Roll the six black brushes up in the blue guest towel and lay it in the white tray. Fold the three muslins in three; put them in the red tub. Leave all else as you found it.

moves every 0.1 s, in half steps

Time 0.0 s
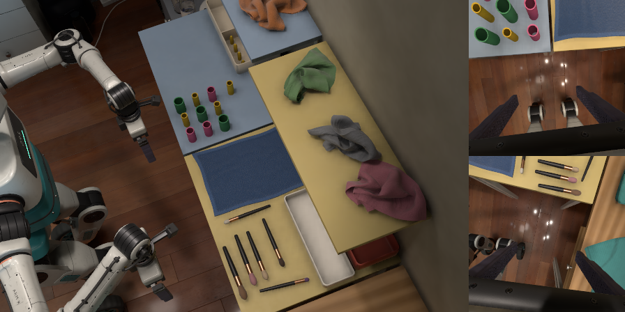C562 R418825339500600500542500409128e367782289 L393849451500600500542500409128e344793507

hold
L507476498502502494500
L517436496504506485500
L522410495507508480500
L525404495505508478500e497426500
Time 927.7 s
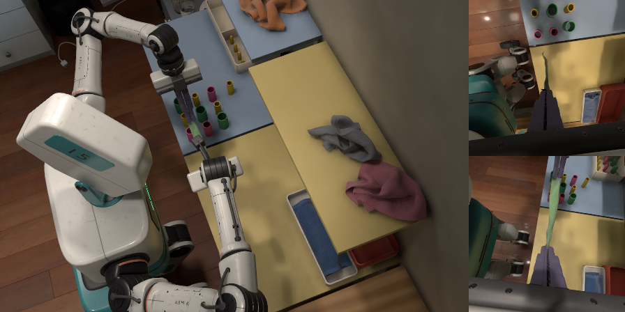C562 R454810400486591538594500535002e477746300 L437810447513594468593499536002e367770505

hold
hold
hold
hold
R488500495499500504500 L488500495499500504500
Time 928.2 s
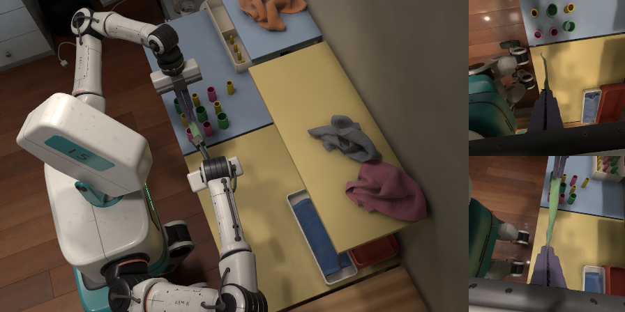C562 R454810400486591538594500535002e477746300 L437810447512594468593500536002e367770505

R475502489498500506500 L475502489498500506500
R466504484496500507500e495496493 L468504486496500507500
R463504482498500509500e494496492 L463504482495500509500
R465506483498500509500 L463506482497500510500
R466508484498500509500 L465510483498502509500
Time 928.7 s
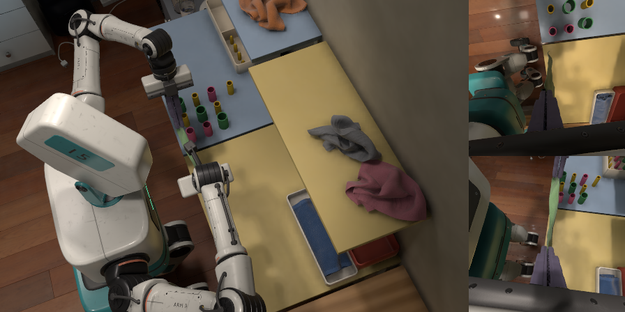C562 R445811395479591536593508535002e476746298 L427811442505594466593508536002e365772505

R468512486496500507500 L469514487498502509500
R471516488496500507500 L473516488496500507500
R479520490498500506500 L479520490498500506500
R485526493499500504500 L484526494
R490532497e503504503 L488532495499500502500
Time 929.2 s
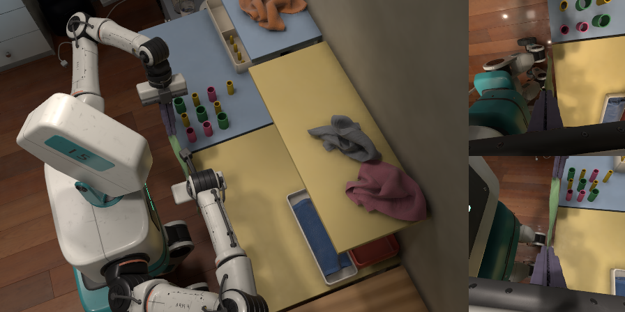C562 R439817393474590534593513535002e477747298 L421817440501593464593513535002e362774506

R493534496499500502500e503504505 L493534496499500502500
R495532496e506506505 L496532499
R498530499e508508506 L500528500
R507522504e506506505 L507520504
R518512507503500497500 L515512507500500497500
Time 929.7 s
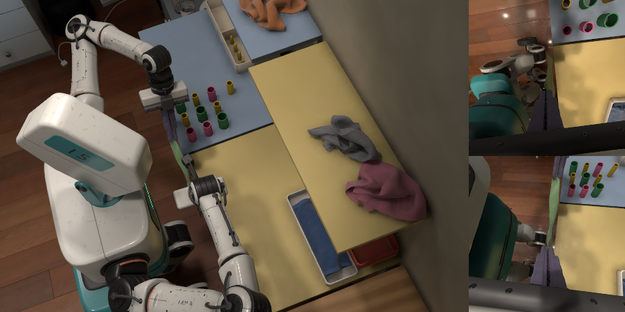C562 R439825393474590534593514535002e478749300 L422824440500593463593513535002e360777506

R523508509504500495500 L522510511500500494500
R525510511504500495500 L525510511498498493500
R528512513503500497500 L527510512498498493500
R528512513504500495500 L528512513500500494500
R531514513502500494500 L530514515501500493500
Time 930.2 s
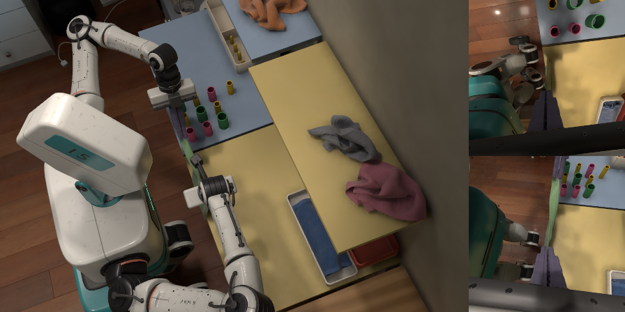C562 R446828396478590537593508535002e480752300 L429827443506592462593509535002e361778506

R532514514504500493500 L532516514499500492500
R532516514505500494500e502504504 L534516516499500492500
R534518516505502494500 L534518516499500492500
R537520515504502493500 L535520517499498492500e507496498
R537522515504500493500 L535522517501500493500
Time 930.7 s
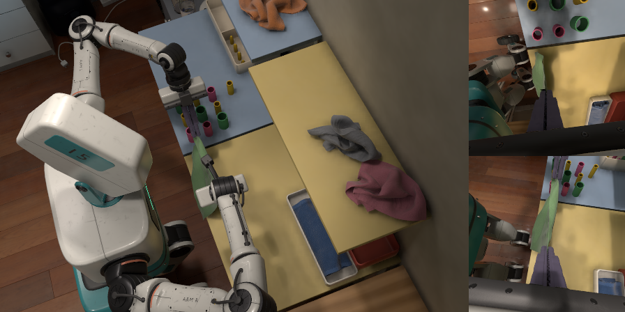C562 R455832400483590540594502535002e481753302 L437832447512592462593503536002e362779506

R538522517505500491500 L538522517503500490500
R538524517505500491500 L538524517502500488500
R537526518506500490500 L537526518502500488500
R537528518508500488500 L537528518503500487500
R538530517508500488500e504504511 L540530518503500484500
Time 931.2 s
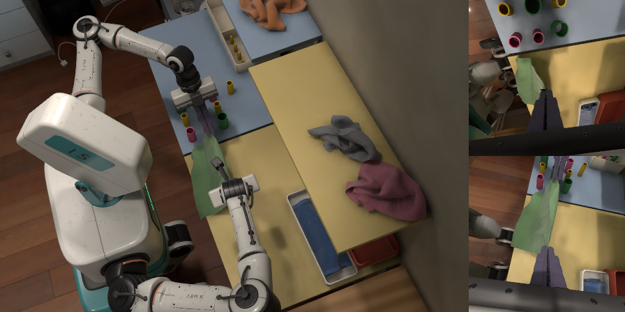C562 R466840405491589545593491535002e483757304 L449840452522590464593491535002e364780507

R540532518508500488500 L540530518503500484500
R540532518506500487500 L537532518503500487500
R538534517506500487500 L538534517503500487500
R538532517506500490500 L540534518503500487500
R538534517505502491500 L540534518503500490500
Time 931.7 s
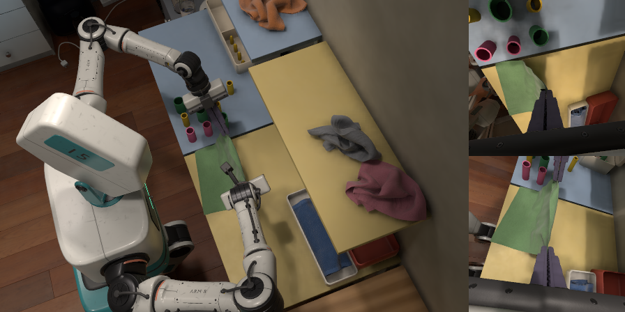C562 R475848410500587550592480535002e485760307 L458848457532588466592480535002e367782507

R541534517504500493500 L540534518502500491500
R540534518502500494500 L537532518
R538532517e507518519 L537532518
R538530517e506516521 L538532517501498498500
R538530517 L538530517e537496497
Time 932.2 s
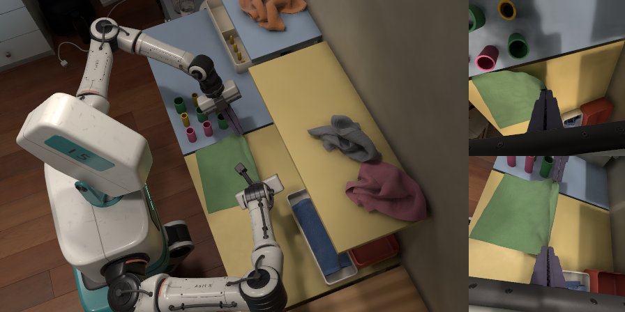C562 R486857414503586551591476534002e488766312 L469857462536587466591476535002e375783507

R537528515499500502500 L535528517500500500500
R534528516 L535526517500500503500
R534528516499500502500 L534528516499500504500
R532528514497502503500 L532528514
R532526514496502505500 L531526513499500502500
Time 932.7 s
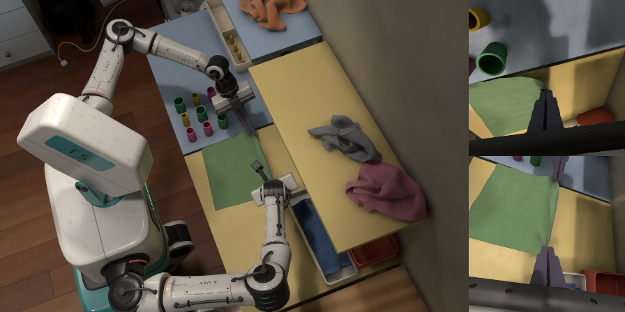C562 R496866419501587549592479534002e489775317 L479866466533588466591479535002e386784506

R530524515498500506500 L530524515499498504500
R529524512498500506500 L530524515498498506500
R527522512497500503500 L527522512498500506500
R525520511497500503500 L525520511499500504500
R523518509496502505500 L523518509499500504500
